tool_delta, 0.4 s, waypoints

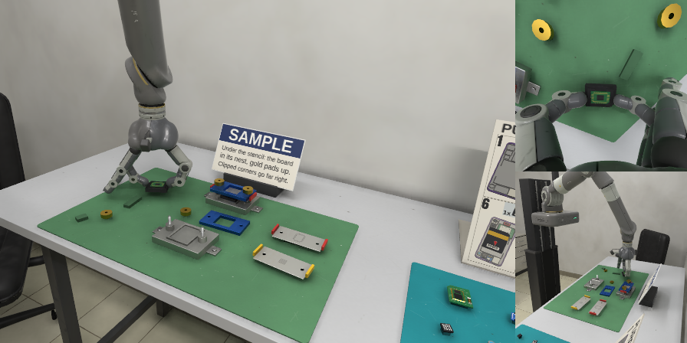R -228 404 795, 0 100 0, -100 0 -2, 43, tips 0 -36 159, 30 109 170, 0 31 160, -30 109 170. Camera 1254, 2 41 91, 100 -6 0

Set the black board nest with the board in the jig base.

R548475473499499557485t500505497i500499500m500492498r500498502
